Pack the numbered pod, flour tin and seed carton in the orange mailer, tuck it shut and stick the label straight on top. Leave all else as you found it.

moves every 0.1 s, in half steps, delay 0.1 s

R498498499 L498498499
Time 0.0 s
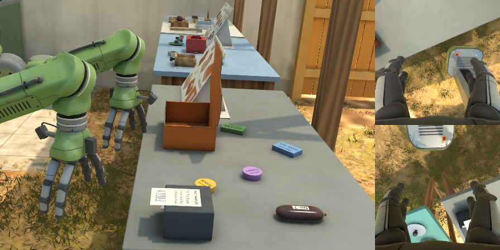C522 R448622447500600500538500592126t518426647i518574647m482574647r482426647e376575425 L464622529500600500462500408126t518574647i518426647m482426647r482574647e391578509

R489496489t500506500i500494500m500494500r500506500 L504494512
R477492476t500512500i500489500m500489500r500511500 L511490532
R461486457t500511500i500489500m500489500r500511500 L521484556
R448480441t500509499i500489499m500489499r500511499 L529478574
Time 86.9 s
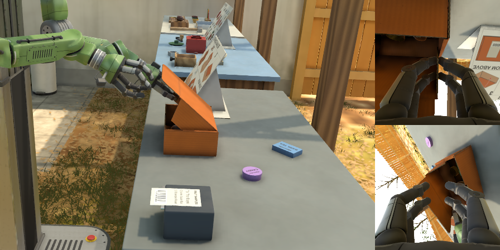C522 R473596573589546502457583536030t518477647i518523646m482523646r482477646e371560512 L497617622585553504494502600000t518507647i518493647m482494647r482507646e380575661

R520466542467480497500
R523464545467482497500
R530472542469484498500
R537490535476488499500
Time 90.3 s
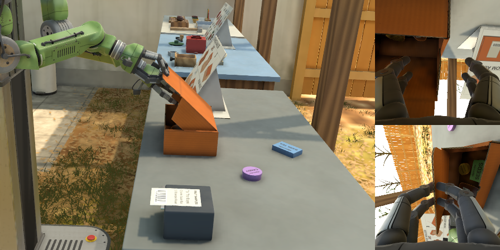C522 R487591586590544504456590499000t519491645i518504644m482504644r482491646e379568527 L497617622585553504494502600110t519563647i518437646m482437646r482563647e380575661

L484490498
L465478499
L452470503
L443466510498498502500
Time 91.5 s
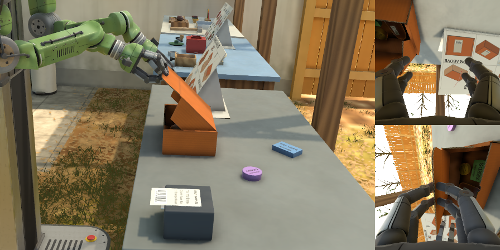C522 R486591586590544504456590499000t518490645i518504644m482504644r482491646e379567527 L494601644567573511485498599110t519563647i518437646m482437646r482563647e382571653

L596484468501504532500
L583506446496506531500
L571526431494504529500
L567536428492504527500
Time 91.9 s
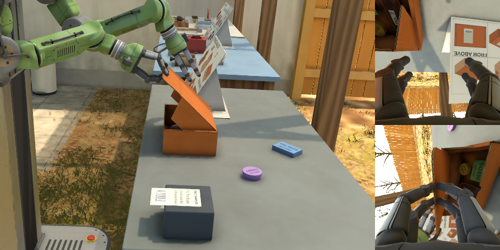C522 R487591586590544504456590499000t519490645i518504644m482504644r482491646e379567526 L513601636549587509489496599110t519563647i518437646m482437646r482563647e414568646

L565542428490506526500
L563546429487506524500
L563548429487506524500
L563550429487506524500
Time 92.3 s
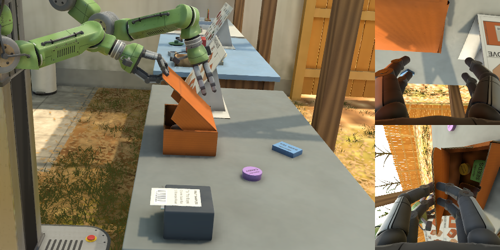C522 R487591586590544504456590499000t518490645i518504644m482504644r482491646e379567526 L527611620531595501493502600110t519563647i518437646m482437646r482563647e437560639

R496508501499500494500 L559552431487506522500
R490518499499500482500 L552554438487504520500
R484528498500500472500 L534558455490504516500
R484532500501500465500 L509562479
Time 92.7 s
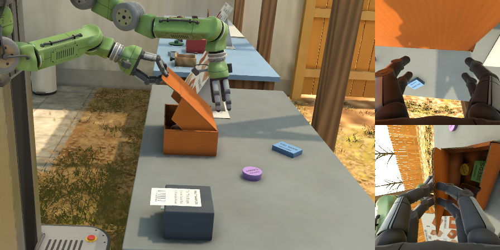C522 R485593585593536503464593499000t518490645i518504644m482504644r482491646e379568522 L539622605514599492496509599110t519563647i518437646m482437646r482563647e459548632

R484532500501500464500 L491562495
R486530502501498464500 L482550503
R490532503501500462500i500477486m500477486r500528483 L486528502
R494534503501500462500 L490514503
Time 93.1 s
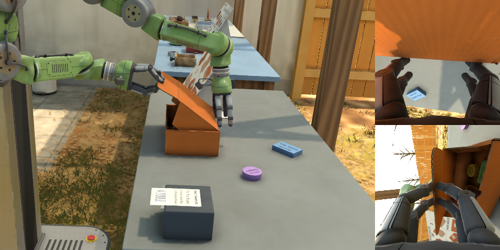C522 R483599585599511504489599500000t519490645i518503644m482503644r482490646e383572520 L538633603513599491496510599110t518563647i518437646m482437646r482563647e459549631

R501536504501500462500t500517491i500478487m500478487
R507540503501500464500
R515544504501500464500
R527546506501500464500
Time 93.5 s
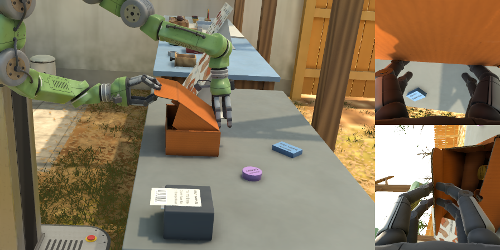C522 R482606585598483504517599501000t519490645i518503644m482503644r482490646e387578529 L538633603513599491496510599111t518563647i518437646m482437646r482563647e460549631

R536542509501500467500
R542536508501500476500 L492510501
R537524507500500486500t500515492i500476485m500477486r500527485 Lt501499500
hold
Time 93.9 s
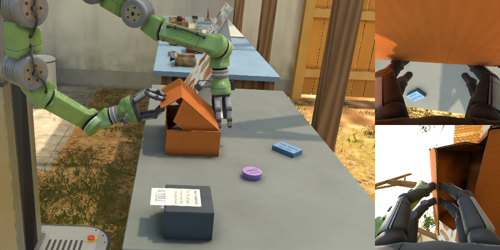C522 R489614585592462504538592502000t519492644i518505646m482505645r482491645e395583545 L538633603513599490496510599111t518563647i518437646m482437646r482563647e460549631

Rt500514493i500474483m500475484 Li500500501
R503500504498500502500
hold
Li500501500
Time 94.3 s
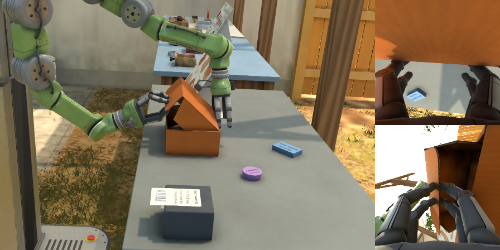C522 R490614586592460504540592502000t519492644i518505646m482505646r482491645e396583546 L538633603513599490497510599111t519563646i518436647m482437646r482563647e460549631

Rt500507497i500486493m500486493r500515494
Rt500499500i500499500m500499500r500501500
Ri500501500m500501500r500499500 Li500501500
R503500504t500499500i500501500m500501500r500498500
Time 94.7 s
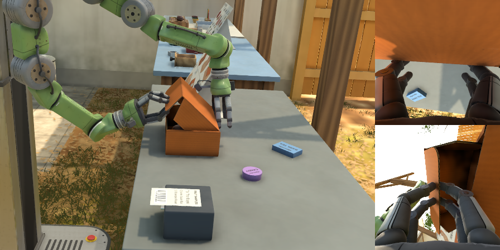C522 R490614586592461504539592502001t519490644i518507647m482507647r482490645e396583546 L538633603513599490497510599111t519563646i518437647m482437646r482563647e460549631

Rt500499500i500502499m500502499r500498500
Rt500498500i500502499m500503499r500498500
Rt500490501i500513500m500513500r500491501 Lt500498500
Rt500481501i500519501m500518501r500483501
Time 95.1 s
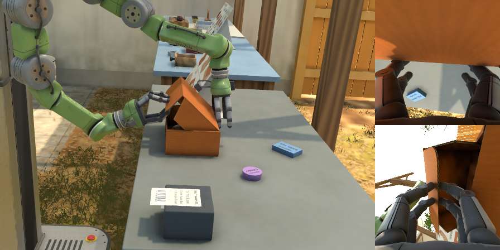C522 R490615586592461504539592502008t519486645i518510646m482510646r482485646e396583546 L538633603513599490497510599110t519563646i518437647m482437646r482563647e460549631

Rt500473501i500522501m500522501r500476500
Rt500472499i500519500m500519500r500474498
Rt500484500m500513500r500480498
Rt500499500i500511500m500510500r500488498
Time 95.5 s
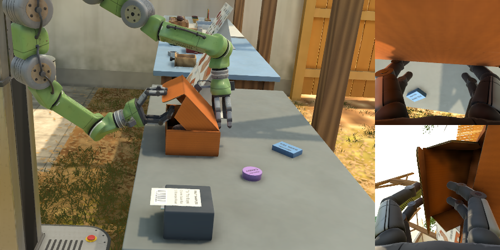C522 R490614586592461504539592502058t519455646i518528646m482530646r482456645e395583546 L538633603513599490497510599110t518562646i518437647m482437646r482563647e459549631

R488512500499500506500t500508501i500511500m500509500 Lt500500501
R469530498498500516500t500507501i500493499m500493499r500508501
R455534494499500524500t500514499i500480495m500479495r500524500
R451522493499500533500t500520496i500471489m500469489r500536495
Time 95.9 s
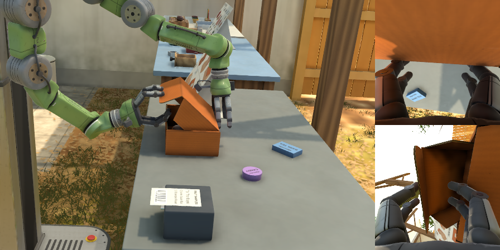C522 R485619586596471504529596501047t519461647i518524645m482525645r482459645e393582540 L538634604513599490496510599110t518563647i518437647m482437646r482563647e459549631

R455496498499498536500t500504500i500512501m500511501r500505501 L494504501
R462476499497498537500
R472462500497500537500r500486503
R478454501499500536500r500492502
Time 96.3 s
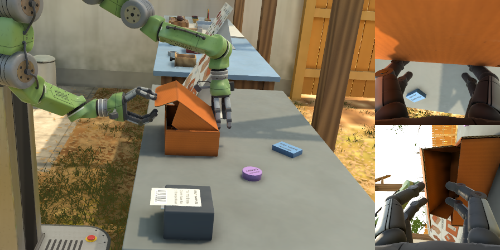C522 R478616585600499505501600500050t519465647i518532646m482532646r482465646e389576523 L538634603513599490496510599110t518563647i518437647m482437646r482563647e459550631

R486450500499500536500r500498500 L496502503500500500500i500502500
R492448501497500537500t500499500r500501500 Lt501500499
R498446502497500537500
R502442502499500536500 Lt500501499
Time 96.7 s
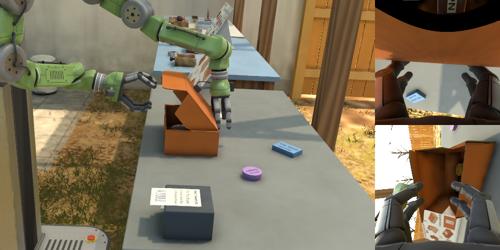C522 R476605585596527505473596498055t519464647i518536646m482536646r482463647e384569515 L538634603512599490496510599108t519562647i518438646m482437646r482563647e459549631

R506442501499500536500
R512444502497500537500 Lt499501500i500500501
R521444505497500537500
R527446506497500537500 Li500499500
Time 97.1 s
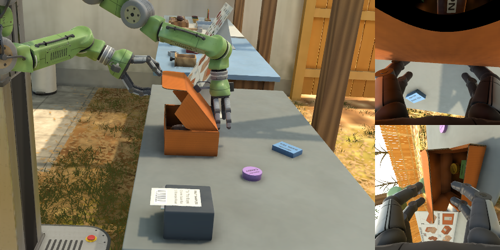C522 R478595585587549504451587498055t519464647i518536646m482536646r482464647e379566518 L538634603512599490496510599110t518563646i518438647m482437646r482563647e459549631

R537448505497500537500
R549452505497500537500
R564458507497500537500
R580468507497498535500
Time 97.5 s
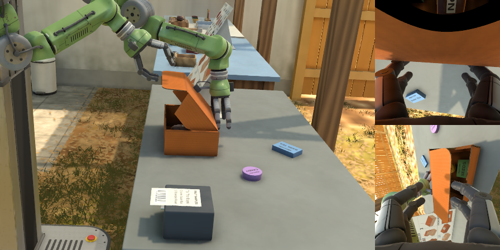C522 R489584586568573503427568497056t519464647i518536646m482536646r482464647e389567542 L538634604512599490496510599111t518563646i518437647m482437646r482563647e459549631

R579482505498498531500
R561498503499500524500
R526516500498500516500
R492528499499500508500
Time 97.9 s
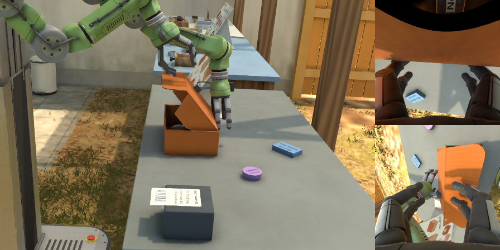C522 R502584587553585503415553496056t519464647i518536646m482536646r482464647e406565554 L538635604512599490496510599111t518563646i518437647m482437646r482563647e459550631

R473536498499500504500
R471542498499500504500
R482546501501500506500
R494548501499500508500
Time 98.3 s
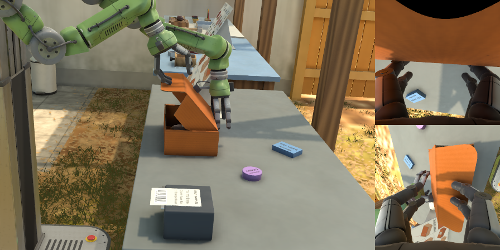C522 R498593586549587503413549496055t519464647i518536646m482536646r482464647e403567552 L538634603513599490496510599111t518563646i518437647m482437646r482563647e459550631

R506548501499500510500
R518544501499500510500
R525542503499500508500m500500501
R525542503i500500501
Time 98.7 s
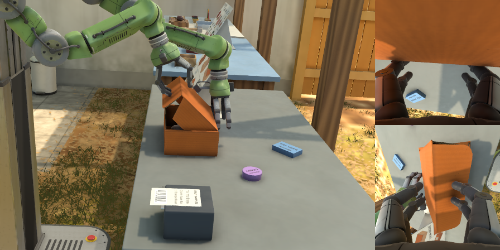C522 R501603586542591502409542495057t519464647i518537646m482537646r482464647e407568554 L538634604513599490496510599111t518563646i518437647m482437646r482563647e459550631

R516544502
R504546499i500498501m500497501
R492548499
R484546500i500496500m500496500
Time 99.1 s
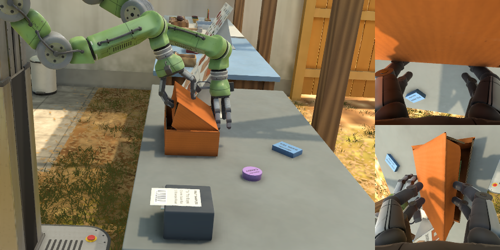C522 R502613586541591502409541495058t519464647i518538647m482538647r482464647e407570554 L538634604513599490496510599111t518563646i518437647m482437646r482563647e459550631

R482542499501500504500 Lt501499501
R480534499500500516500m500496500
R482534501500500526500m500496499
R486534500499500533500t499502500i500496499r500502500
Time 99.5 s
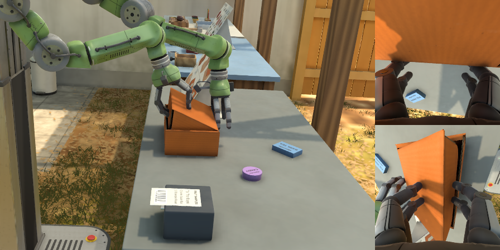C522 R498620586532595502406533495059t519463647i518537647m482538647r482462647e407571554 L538634604513599490496510599110t519563647i518437647m482437646r482563647e459550631

R490534499498500529500m500495499
R492536499499500520500r500503500
R492532499
hold
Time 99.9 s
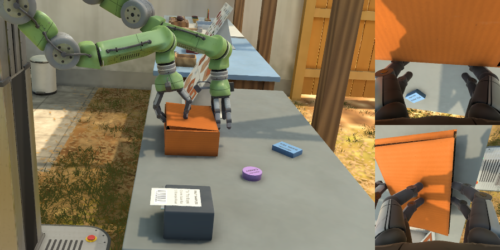C522 R496626586519598501402519495056t518464647i518536646m482535647r482461646e413570556 L538634604513599490496510599110t519563647i518437647m482437646r482563647e459550631

R496518499499500504500t501500500r500505500 Lt500500499
R498508500r500506500
Rr500507500
Ri500497501m500499500r500507500 Li500499500
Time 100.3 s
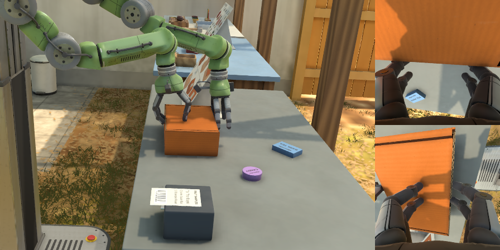C522 R496627586518598501402518496056t519464647i518536646m482535646r482461646e413570556 L538634604512599490496510599109t519562646i518437647m482437646r482563647e459550631

R494494499t500506500i500499500 L500486500t500495500i500505500m500506500r500495500
R488470500t500511500i500500501m500500501r500511500 L504462501t500489500i500511500m500512500r500490500
R486444498497498494500t500512500i500501500m500501500r500512500 L506442499500506500500t500489500i500512500m500513500r500489500
R481430493494498487500t500504499i500492499m500493499r500506499 L499432496502516500500t500492500i500512500m500513500r500489500
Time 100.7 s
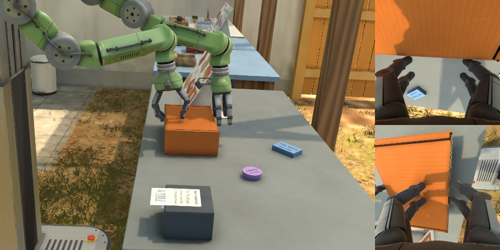C522 R495621586519598501402519495047t519474647i518536647m482535647r482470646e412569556 L539628603512599490498511599092t519553646i518446647m482447646r482555647e459549632

R480440487489498479500t500511496i500475494m500476494r500519495 L493438493504526499500t500495500i500512500m500513500r500489500
R484460484486498472500t500502500i500496500m500496500r500503500 L486456490504532499500t500496500i500512500m500513500r500489500
R487476482485496466500i500497501m500497501r500501501 L484470490504534501500t500495500i500512500m500512500r500489500
R491486481485496466500t500499501i500500501m500500501r500500501 L484476490504534501500t500493500i500512500m500512500r500489500
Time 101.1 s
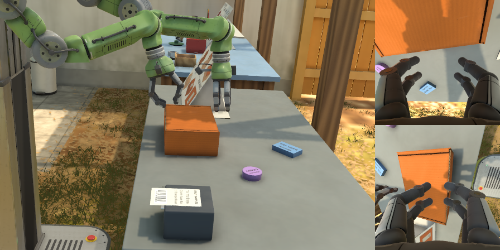C522 R492611582538592492408538490031t519478646i518525646m482525646r482479645e401569551 L537617602510599490520507598072t519547646i518459647m482461646r482543647e457547631

R491490481485498466500t500508497i500484496m500485496r500513496 L484478488504534501500t500492500i500512500m500512500r500488500
R491492481483498466500t500499501i500498501m500498501r500499501 L482478490504536501500t500491500i500512500m500512500r500488500
R489492481483496466500 L482476490504536501500t500489500i500512500m500512500r500488500
R489492481485496466500 L480476489504536501500t500488500i500512500m500512500r500487500
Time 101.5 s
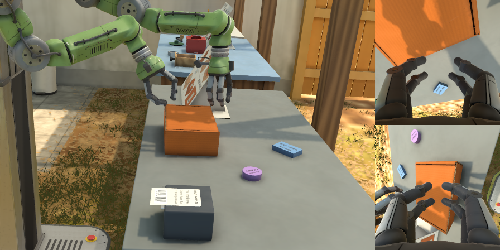C522 R491609578560578483420558483025t519479646i518520646m482519646r482481646e391570544 L534613599507599491545505589048t519537646i518473647m482475646r482529647e456547630

R491492481485496466500 L482476488504536501500t500488500i500512500m500511500r500487500
R491492479485498464500i500501500 L482478488504536501500t500488500i500505500m500505500r500489500
R491494479485498464500 L482478490504534501500t500488500i500506500m500504500r500494500
R491494481485496466500 L482478490504534501500t500489500m500502500r500496499
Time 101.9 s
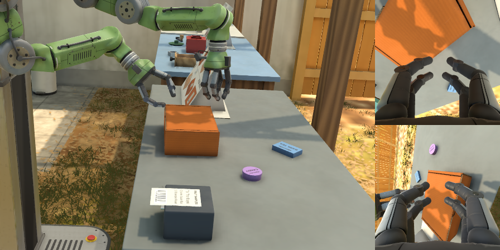C522 R490607573578558477438574474030t519477647i518523647m482522647r482478647e384571535 L530608596504600493567502574023t519522646i518483647m482484646r482516647e455546628

R491494481485496466500 L482476490504534499500t500494498i500513496m500513496r500487495
R491492481485498466500 L482476488504536499500t500499500i500501500m500501500r500498500
R491492481485498466500 L482478488502536502500t500498500i500503499m500502499r500497499
R493492481483498464500 L482476490504536501500t500492498i500508497m500507497r500493497
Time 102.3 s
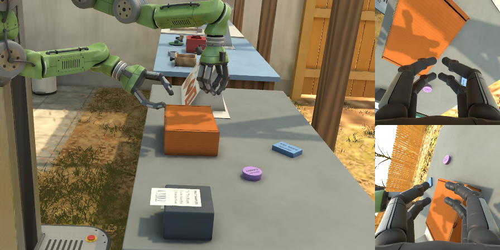C522 R489605569591534475459584464030t519477647i518523647m482522647r482478647e380571529 L527603594503600495584501554012t519516646i518489646m482489645r482511646e454545627

R493494481483496464500 L482476490504534501500t500498501i500497501m500497501r500503501
R493494481485496466500 L482476488504534501500r500505502
R493494481485498466500 L482478490504536501500
R493492481485498466500 L482478490504536501500
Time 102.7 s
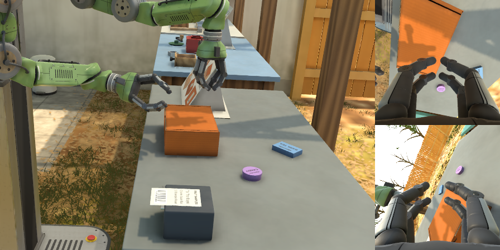C522 R488603564596507474482586453030t519477647i518523647m482522647r482478647e379572526 L523598591501600498595500530011t519514647i518487646m482487646r482513646e453544625

R493492481483496466500 L482478490504534501500
R493492479483496464500 L482480490504530501500
R493492477483498464500 L487484494502522500500
R493494477483498466500 L494492499500512500500
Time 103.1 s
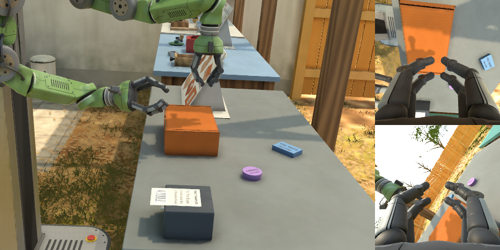C522 R487600559595479478505582443030t519477647i518523647m482522647r482478647e377574530 L520594589500600500600500509012t519514647i518486647m482486646r482514647e451543623

R493494477481498466500 L496498503
R495494477479498469500
R494494475477498469500
R494496473477496469500
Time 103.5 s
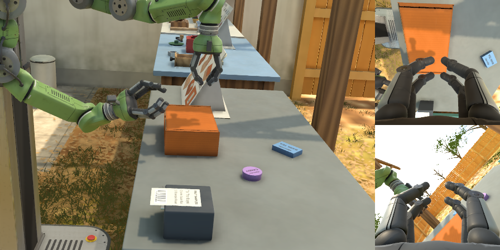C522 R486599553588454484524569432030t519477647i518523647m482522647r482477647e376578541 L520594589500600500600500507012t519514647i518486647m482486646r482514647e451543623

R494498471476496471500
R496498468474498473500
R495500464472500474500
R495502462470502476500
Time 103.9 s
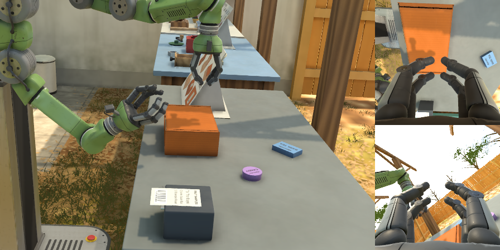C522 R484598546576436496537549421030t519477647i518523647m482522647r482477647e385581553 L520594589500600500600500507012t519514647i518486647m482486646r482514647e451543623

R494504460467502480500
R494506456466504485500
R493508452464506491500
R493510452463510495500
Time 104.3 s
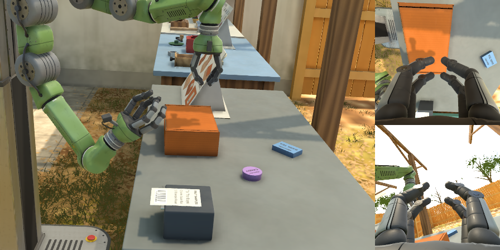C522 R483600537569429511539524411030t519477647i518523647m482522647r482477647e399583553 L520594589500600500600500507012t519514647i518486647m482486646r482514647e451543623

R494514454464512501500
R494516454466512505500
R494516456467514507500
R494516456467514507500
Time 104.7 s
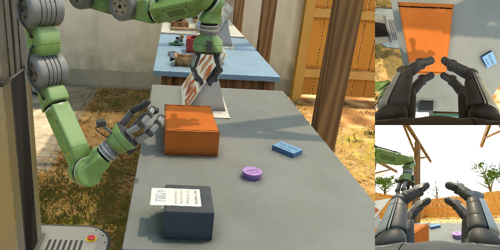C522 R482604527572435522530500405030t519477647i518523647m482522647r482477647e405583547 L520594589500600500600500507012t519514647i518486647m482486646r482514647e451543623

R494516456465514507500
R494516456465514507500
R494516456467514509500
R494516454467516509500
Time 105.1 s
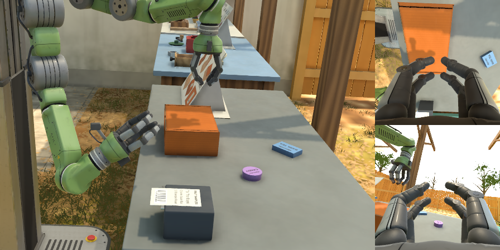C522 R481608517579446530521477405030t519477647i518523647m482522647r482477647e407583541 L520594589500600500600500507012t519514647i518486647m482486646r482514647e451543623

R494514456467516507500
R494516456467514507500
R494516456467514507500
R494516456465514507500
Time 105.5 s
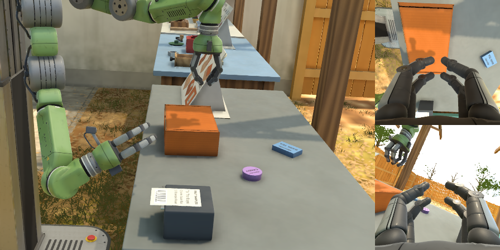C522 R480612507585458533512455412030t519477647i518523647m482522647r482477647e408582535 L520594589500600500600500507012t519514647i518486647m482486646r482514647e451543623

R494516456467514509500
R494514456467514509500
R494516456467514509500
R494516456467514507500
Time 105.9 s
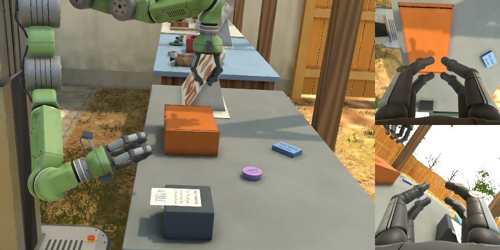C522 R479617497590472532506434425030t519477647i518523647m482522647r482477647e407581530 L520594589500600500600500507012t519514647i518486647m482486646r482514647e451543623

R494516456467514507500
R494516456465516509500
R494516458465516509500
R492514459467514507500
